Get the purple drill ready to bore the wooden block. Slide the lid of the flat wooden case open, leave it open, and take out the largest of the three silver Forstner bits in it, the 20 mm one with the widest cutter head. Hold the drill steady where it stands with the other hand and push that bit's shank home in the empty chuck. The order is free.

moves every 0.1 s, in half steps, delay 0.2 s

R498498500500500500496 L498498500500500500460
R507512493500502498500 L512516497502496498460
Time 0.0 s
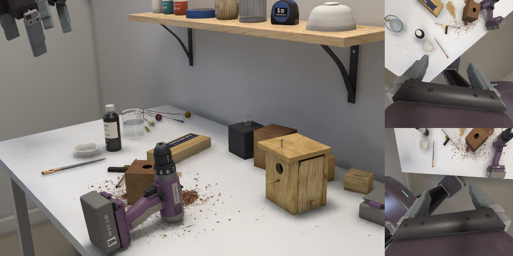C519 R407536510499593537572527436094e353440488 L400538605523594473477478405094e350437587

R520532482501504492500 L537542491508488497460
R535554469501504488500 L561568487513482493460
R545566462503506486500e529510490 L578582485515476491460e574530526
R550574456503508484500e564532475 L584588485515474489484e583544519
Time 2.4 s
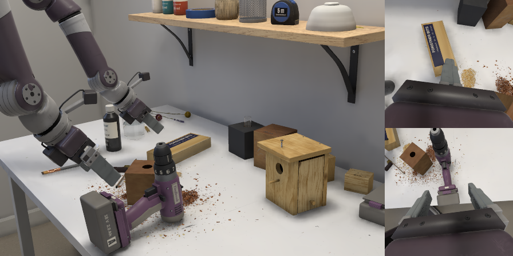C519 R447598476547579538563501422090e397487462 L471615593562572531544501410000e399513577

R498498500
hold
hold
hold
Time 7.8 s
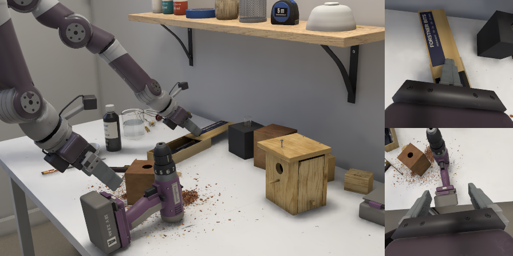C519 R448599476548579539562500422090e397488461 L498628628564571531544500410000e412537598

L493484487531548517500
L493494489535554517500
L491498487537554517500
L493498487535554517500
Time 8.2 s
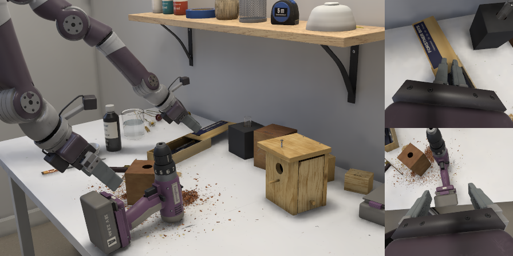C519 R447599476548579539562500422090e397488461 L497623625565571526516521403013e411533598

L491500487535554519500
L491498489535554517500
L491498487535554515500
L491498487535556513500
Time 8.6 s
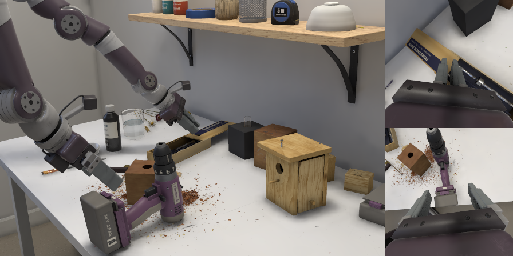C519 R448599476548579539562500422090e397488461 L496623623564574520475545414013e409533599

L491500487535556513500
L489500487535556513500
L491498485533556513500
L491498487533556513500e506492504
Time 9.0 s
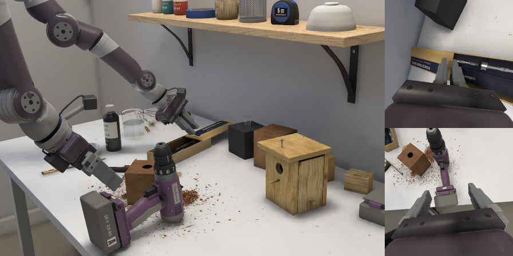C519 R447599476548579539562500422090e397488461 L494623620563577514440559446013e403538598

L491498487533556513500e510490503
L491498487533558511500e510490503
L489500487533558511500e508490503
Re500502500 L489500487533558509500e508490503
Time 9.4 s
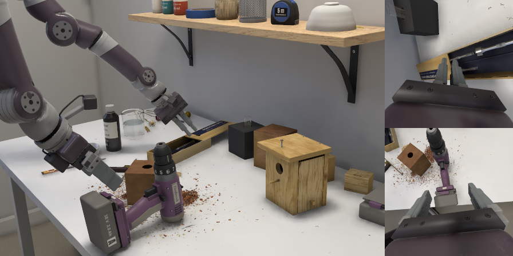C519 R448599476548579539563500422090e397488461 L493624617560580508421560490013e404536598

L489498487533560509500e510490503
L491498487531560509500e512488503
Re500502500 L491498487531558509500e516484503
L489500487531558509500e518482502
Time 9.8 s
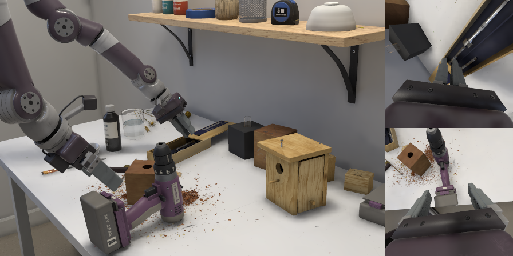C519 R447599476548579539562500422090e397488461 L491624615556583503423551538013e405533599

L489498489531560509500e514484501
L489498489532560507500e512490501
L487500489530560507500e510494499
L489498487528560506500e506498499
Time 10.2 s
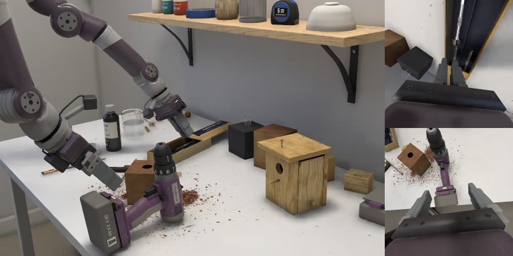C519 R448599476548579539562500422090e397488461 L489624612551586499446533577013e408530599

L489498487528560506500e506498499
L489498487528562506500e508496499
L489498489528562506500e508498497
L489500489528562506500
